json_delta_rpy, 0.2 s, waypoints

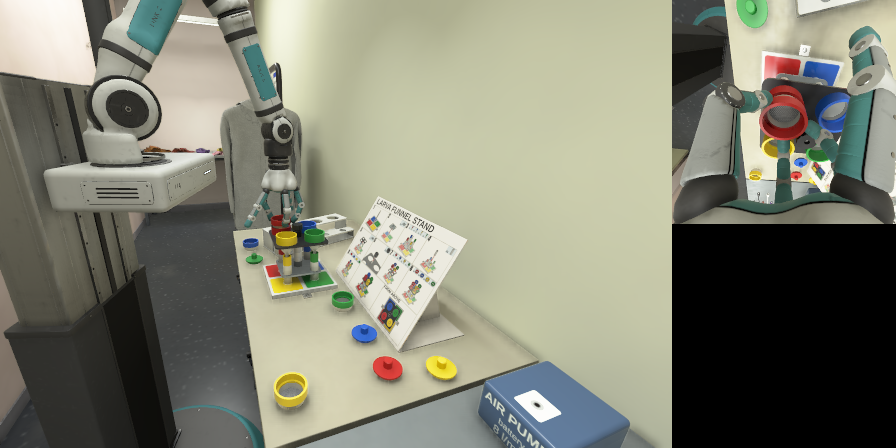R 342 206 188, 0 0 -100, 86 -51 0, 55, tips 0 -35 147, 98 -31 140, 20 29 146, -21 29 147, -104 -34 137. Base. Camera 442 -684 473, 7 94 -32, 100 -7 2

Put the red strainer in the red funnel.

{"arm": {"position": {"x": 0.0, "y": 0.0, "z": -10.0}, "grip": 0.25, "thumb": {"thumb_x": 0.0, "thumb_y": 5.0, "thumb_z": -1.6}, "index": {"index_x": -0.1, "index_y": 0.1, "index_z": 0.1}, "middle": {"middle_x": -3.2, "middle_y": -3.2, "middle_z": -0.6}, "ring": {"ring_x": 3.5, "ring_y": -3.4, "ring_z": -2.0}, "little": {"little_x": -0.2, "little_y": -0.2, "little_z": 0.1}}, "base": {"forward": -0.1, "left": 0.2, "turn_left": 0.0}}
